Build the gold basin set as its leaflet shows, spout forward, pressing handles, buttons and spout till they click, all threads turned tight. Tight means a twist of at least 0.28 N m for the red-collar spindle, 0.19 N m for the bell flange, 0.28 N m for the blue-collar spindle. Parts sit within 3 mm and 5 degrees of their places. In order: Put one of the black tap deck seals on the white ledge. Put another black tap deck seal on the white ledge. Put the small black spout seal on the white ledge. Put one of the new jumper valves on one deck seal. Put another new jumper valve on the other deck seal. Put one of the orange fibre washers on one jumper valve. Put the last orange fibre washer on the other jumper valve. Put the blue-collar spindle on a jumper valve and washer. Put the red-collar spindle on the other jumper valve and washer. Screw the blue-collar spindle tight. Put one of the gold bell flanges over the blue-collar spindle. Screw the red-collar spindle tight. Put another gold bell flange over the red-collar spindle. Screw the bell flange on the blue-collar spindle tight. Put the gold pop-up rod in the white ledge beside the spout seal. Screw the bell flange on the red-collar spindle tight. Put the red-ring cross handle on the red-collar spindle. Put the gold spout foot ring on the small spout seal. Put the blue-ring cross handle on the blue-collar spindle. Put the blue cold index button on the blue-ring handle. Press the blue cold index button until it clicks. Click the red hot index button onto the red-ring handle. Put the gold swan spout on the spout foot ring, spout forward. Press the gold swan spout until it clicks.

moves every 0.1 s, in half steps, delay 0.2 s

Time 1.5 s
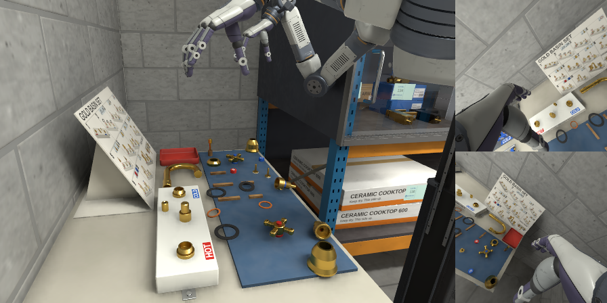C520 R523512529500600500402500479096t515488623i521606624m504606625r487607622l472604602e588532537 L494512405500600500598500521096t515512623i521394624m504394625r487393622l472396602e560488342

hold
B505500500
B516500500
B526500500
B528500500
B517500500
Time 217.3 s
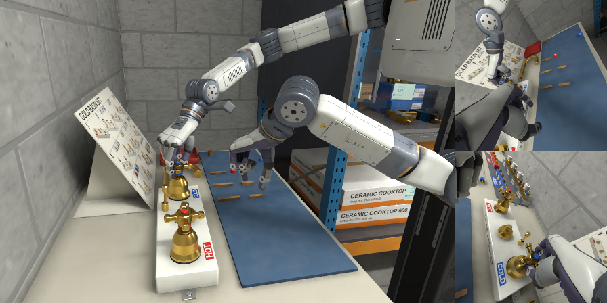C520 R469577422495600494446492416002t514541620i515569624m506545562r490543556l478542551e530502505 L514571398500600500567500426022t515479625i515427625m506457574r490460566l479461560e601553364

R501524496501500499500
R497516497500500500500
R494510497
R493508499t505528484i508457481
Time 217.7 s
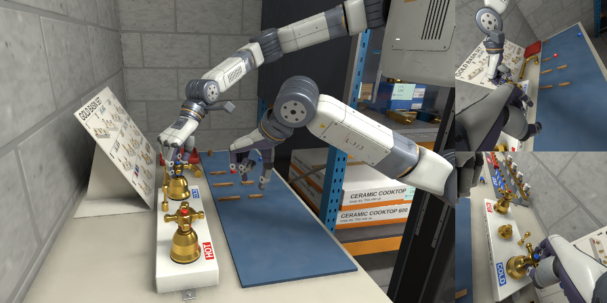C520 R469577422494600493445491417002t514541620i515569624m506545562r490543556l478542551e530501506 L514571398500600500567500426022t515479625i515427625m506457574r490460566l479461560e601553364

R493506499t501510496i502484497
Rt499499500i500501500
Rt499499499i500505499
R496508502t499498499i500507499
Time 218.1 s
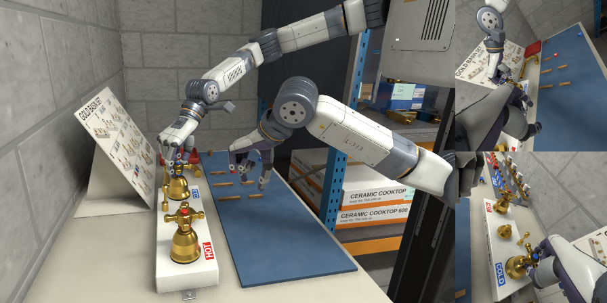C520 R468577422494600493446491416003t515539621i515568625m506545562r490543556l478542551e530501506 L514571398500600500567500426022t515479625i515427625m506457574r490460566l479461560e601553364

Rt499486502i500511501m500498504r500500503l500499504
Rt499481503m500499508r500499504l500499503
Rt500481503i500502501m500499508r500498507l501498506
Rt501493501i500495500m500502512r500500504l500499503
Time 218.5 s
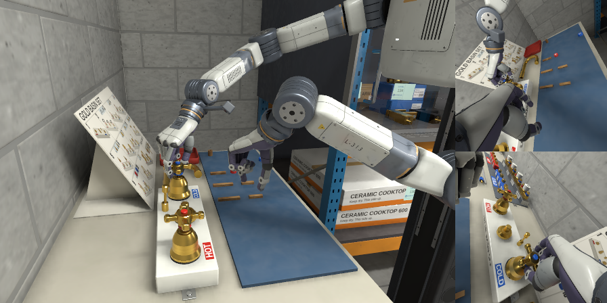C520 R468577421494600493446491416012t515533621i515575624m506544562r490542556l478541552e530501505 L514571398500600500567500426022t515479625i515427625m506457574r490460566l479461560e601553364

Rt501500500i500495500m500502510r500501504l500500503
Rm499503510r500500502l500500502
Rm499503507r500500502
Rt500501501
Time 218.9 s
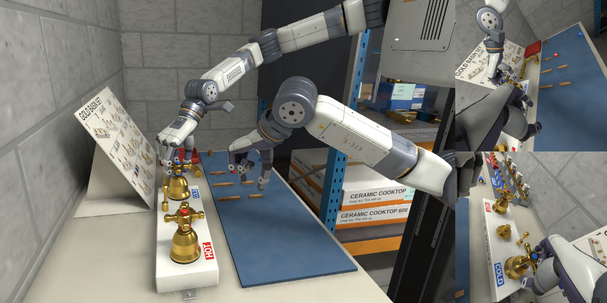C520 R468577422494600493446491416027t515518624i515575625m507543573r490542563l478540557e530501506 L514571398500600500567500426022t515479625i515427625m506457574r490460566l479461560e601553364

Rr500499501l501500501
Ri500498500r500499501
Ri500498501m500502503
R499490499i500497501r500499501e494484500
R499456499m500501502
R505432507501496499500t500505499i500495499m500500498
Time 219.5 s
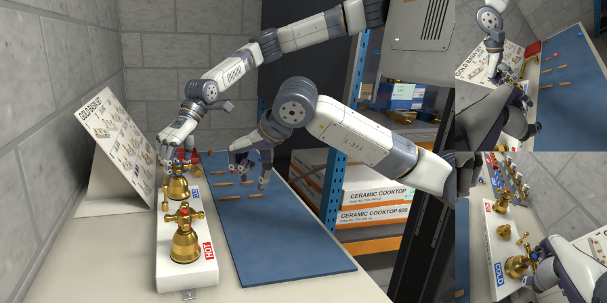C520 R468577422494600493446491417026t515519625i515576625m506544577r490541565l479540559e530501506 L514571398500600500567500426022t515479625i515427625m506457574r490460566l479461560e601553364

R520432529501488499500t500502500m500498496
R540456552503480500500
R553484566500470500500t500499500i499500500m500499498
R559508572501466499500i500501500
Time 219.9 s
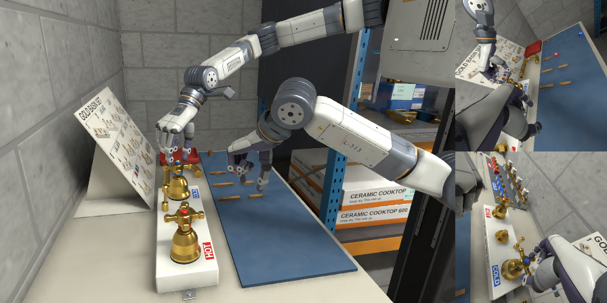C520 R469567423495600494448492415021t515522624i515571625m506544576r490540566l479540559e530495510 L513572398500600500567500426022t515479625i515427625m506457574r490460566l479461560e601553364

R559518575501462499500
R559518572503460500500i500501500
R561518573503460500500
R561520573503460500500e538502547
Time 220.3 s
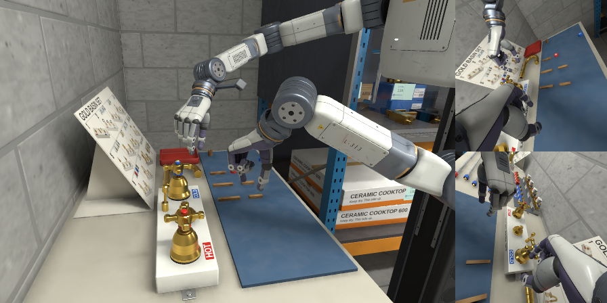C520 R480566437496600494468493405021t515521624i515572625m506543575r490540566l479540559e537495524 L513571398500600500567500426022t515479625i515427625m506457574r490460566l479461560e601553364

R561522573503458500500
R558522573503458500500
R559524572501456499500
R558524570503456500500
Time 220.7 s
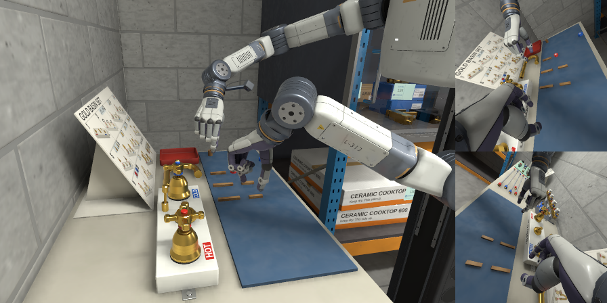C520 R492570452497600495495495400022t515521624i515572625m506543575r490540566l479540559e544496534 L514571398500600500567500426022t515479625i515427625m506457574r490460566l479461560e601553364

R559526572503456500500
R559526572503458500500
R559528572504458498500e521490522
R558528573503458500500
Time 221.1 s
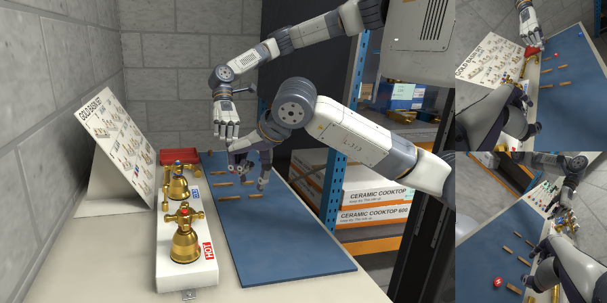C520 R504574466498600496525496403022t515521624i515572625m506543575r490540566l479540559e551497541 L513571398500600500567500426022t515479625i515427625m506457574r490460566l479461560e601553364

R558530570503458500500
R558532570503458500500
R558534570504458498500
R556536569503460500500
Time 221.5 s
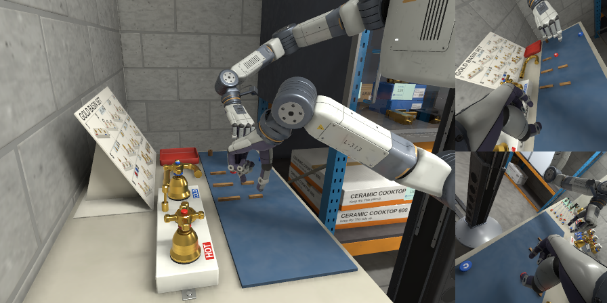C520 R515580481499600497551498414022t515521624i515572625m506543575r490540566l479540559e556496545 L513572398500600500567500426022t515479625i515427625m506457574r490460566l479461560e601553364

R555542568503462500500
R548542557503464500500
R538540545503466500500
R523530528503474500500
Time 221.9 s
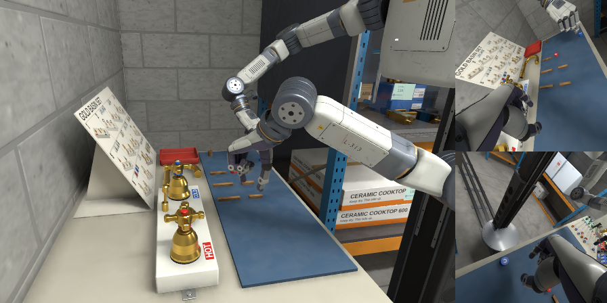C520 R526587495499600499573499431022t515521624i515572625m506543575r490540566l479540559e561496549 L513571398500600500567500426022t515479625i515427625m506457574r490460566l479461560e601553364

R511516512501486499500
hold
R500500500
hold
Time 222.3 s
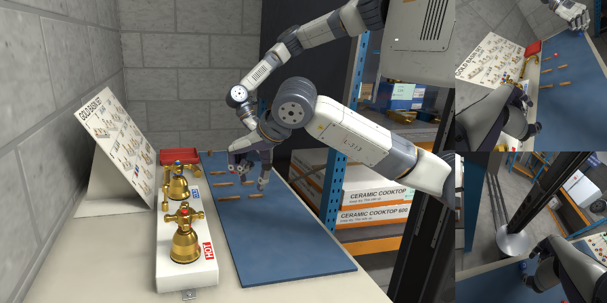C520 R531593501500600500584500445022t515521624i515572625m506543575r490540566l479540559e561497549 L513571398500600500567500426022t515479625i515427625m506457574r490460566l479461560e601553364

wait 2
R500498500
R503496500
R506494500
hold
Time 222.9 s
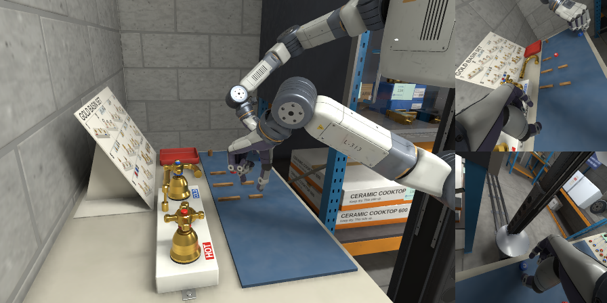C520 R532593501500600500584500445022t515521624i515572625m506543575r490540566l479540559e561497548 L513571398500600500567500426022t515479625i515427625m506457574r490460566l479461560e601553364

hold
hold
R499504501
R499508501
R499516501
